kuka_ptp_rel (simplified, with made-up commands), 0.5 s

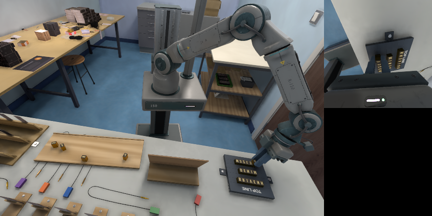R joints -47 47 -6 88 -16 54 -23, 503 334 846, 11 -29 -95, 96 -21 17, 16. Torso joints 495. Base. Camera 793 -91 1381, -74 8 -66, 6 100 6

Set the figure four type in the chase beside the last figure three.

PTP_REL {A1 6.15, A2 3.26, A3 4.65, A4 -5.58, A5 4.85, A6 5.76, A7 -7.73}
GRIP(0.2)
